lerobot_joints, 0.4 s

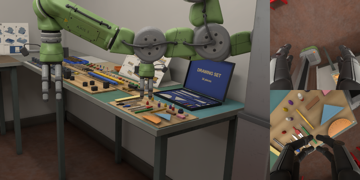R joints -29 9 49 41 137 123 20, 513 45 82, 0 0 -100, -83 55 0, 6, tips 18 -11 145, 18 10 144, -18 10 144, -18 -10 144. L joints 54 -18 91 43 114 155 -143, 319 531 217, 0 0 -100, 92 -38 0, 126, tips 18 74 147, 18 -74 147, -18 -74 147, -18 74 147. Torso joints 765. Base. Camera -635 862 495, 80 -53 -26, -55 -84 3
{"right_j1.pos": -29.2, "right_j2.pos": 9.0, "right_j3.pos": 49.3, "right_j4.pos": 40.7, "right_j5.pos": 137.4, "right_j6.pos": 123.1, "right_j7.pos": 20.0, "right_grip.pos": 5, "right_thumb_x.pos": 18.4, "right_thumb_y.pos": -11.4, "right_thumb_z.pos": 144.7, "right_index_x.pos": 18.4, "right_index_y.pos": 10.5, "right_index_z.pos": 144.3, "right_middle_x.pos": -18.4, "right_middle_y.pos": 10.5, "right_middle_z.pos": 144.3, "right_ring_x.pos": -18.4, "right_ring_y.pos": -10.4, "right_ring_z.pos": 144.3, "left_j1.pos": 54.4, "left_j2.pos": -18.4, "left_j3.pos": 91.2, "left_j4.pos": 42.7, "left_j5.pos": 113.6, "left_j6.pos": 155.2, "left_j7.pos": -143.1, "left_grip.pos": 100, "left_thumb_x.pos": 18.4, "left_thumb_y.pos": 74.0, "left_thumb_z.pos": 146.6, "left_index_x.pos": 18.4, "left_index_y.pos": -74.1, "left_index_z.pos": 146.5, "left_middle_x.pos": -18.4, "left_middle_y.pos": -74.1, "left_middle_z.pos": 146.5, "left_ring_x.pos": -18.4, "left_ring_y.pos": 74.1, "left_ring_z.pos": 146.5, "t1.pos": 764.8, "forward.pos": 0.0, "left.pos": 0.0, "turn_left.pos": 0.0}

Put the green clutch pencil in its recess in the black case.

{"right_j1.pos": -29.3, "right_j2.pos": 14.4, "right_j3.pos": 44.2, "right_j4.pos": 34.9, "right_j5.pos": 141.9, "right_j6.pos": 114.5, "right_j7.pos": -3.4, "right_grip.pos": 11, "right_thumb_x.pos": 18.4, "right_thumb_y.pos": -15.2, "right_thumb_z.pos": 146.3, "right_index_x.pos": 18.4, "right_index_y.pos": 15.4, "right_index_z.pos": 146.4, "right_middle_x.pos": -18.4, "right_middle_y.pos": 15.3, "right_middle_z.pos": 146.3, "right_ring_x.pos": -18.4, "right_ring_y.pos": -15.2, "right_ring_z.pos": 146.3, "left_j1.pos": 54.4, "left_j2.pos": -18.4, "left_j3.pos": 91.2, "left_j4.pos": 42.7, "left_j5.pos": 113.6, "left_j6.pos": 155.2, "left_j7.pos": -143.1, "left_grip.pos": 100, "left_thumb_x.pos": 18.4, "left_thumb_y.pos": 74.0, "left_thumb_z.pos": 146.6, "left_index_x.pos": 18.4, "left_index_y.pos": -74.1, "left_index_z.pos": 146.5, "left_middle_x.pos": -18.4, "left_middle_y.pos": -74.1, "left_middle_z.pos": 146.5, "left_ring_x.pos": -18.4, "left_ring_y.pos": 74.1, "left_ring_z.pos": 146.5, "t1.pos": 764.8, "forward.pos": -0.1, "left.pos": 0.0, "turn_left.pos": 0.0}
